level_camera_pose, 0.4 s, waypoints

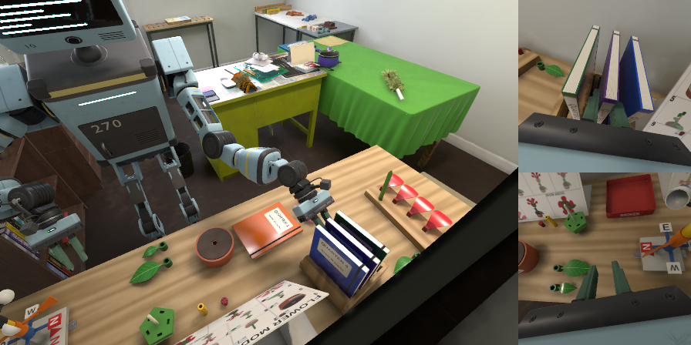R -537 626 314, 41 77 -50, -77 0 -64, 26. L 186 613 373, 50 53 -68, -81 0 -59, 18. Base. Camera 796, -3 69 72, 100 4 0
R366657329541577450423500436026 L546653343550553432419500441018 B500500500

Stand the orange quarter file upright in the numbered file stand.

L545652345550553432419500441026
